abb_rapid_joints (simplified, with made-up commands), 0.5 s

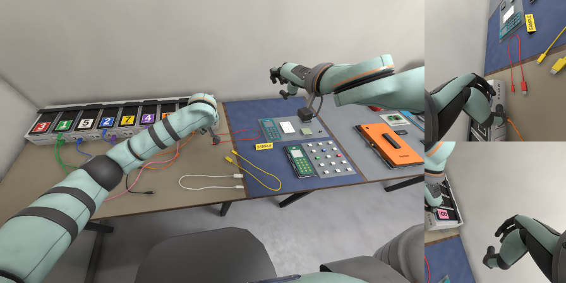R joints 83 100 -69 137 56 -53 72, 500 -261 1064, 48 -8 -88, 82 41 41, 13, tips 14 21 91, 15 58 91, 5 36 62. L joints 66 12 -49 88 58 -103 50, 532 -61 871, 15 28 -95, -72 69 9, 12, tips 14 -22 91, 14 -57 92, 5 -37 63. Torso joints 217. Base. Head -9 46. Camera 153 -14 1329, 57 -10 -82, -15 -99 2
T_ROB_R: MoveAbsJ [83.3,100.2,-69.0,137.0,55.7,-53.2,72.5], v10, fine, tool0;
T_ROB_R: g_MoveTo 13.4;
T_ROB_R: Set_thumb [13.9,21.1,90.6];
T_ROB_R: Set_index [14.6,57.8,91.2];
T_ROB_R: Set_middle [5.4,36.4,61.8];
T_ROB_L: MoveAbsJ [65.7,12.3,-49.4,88.0,57.9,-103.0,50.3], v10, fine, tool0;
T_ROB_L: g_MoveTo 12.4;
T_ROB_L: Set_thumb [13.9,-21.6,90.8];
T_ROB_L: Set_index [14.5,-56.8,91.7];
T_ROB_L: Set_middle [5.4,-36.6,62.6];
Set_torso [217.2];
Set_base [0.0,0.0,0.0];
Set_head [-8.5,45.7];

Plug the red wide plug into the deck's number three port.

T_ROB_R: g_MoveTo 13.9;
T_ROB_R: Set_thumb [13.8,20.7,91.1];
T_ROB_R: Set_index [14.6,57.9,91.2];
T_ROB_R: Set_middle [5.4,36.4,61.9];
T_ROB_L: MoveAbsJ [64.1,1.8,-46.4,79.9,48.4,-117.0,89.7], v100, fine, tool0;
T_ROB_L: g_MoveTo 12.2;
T_ROB_L: Set_thumb [14.0,-22.0,90.8];
T_ROB_L: Set_index [13.6,-57.2,91.3];
T_ROB_L: Set_middle [5.4,-36.6,62.7];
